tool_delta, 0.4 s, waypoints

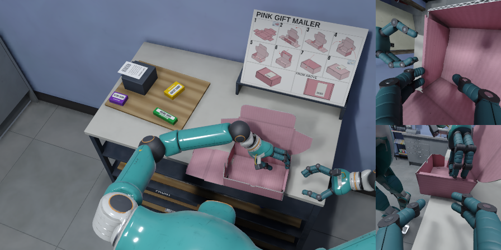R 320 1220 634, -88 43 22, 18 -14 97, 50, tips 0 -34 145, 12 33 147, -12 33 147. L 229 1210 704, 60 79 -11, -78 61 16, 53, tips 0 36 145, 12 -34 147, -12 -35 146. Base. Camera 2129, -6 80 60, 100 8 0

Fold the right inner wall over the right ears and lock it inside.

R488507521488516522499t500500500i500500500m500500500 L500513510495500498485t500500500i500507500m500521495 B500500500
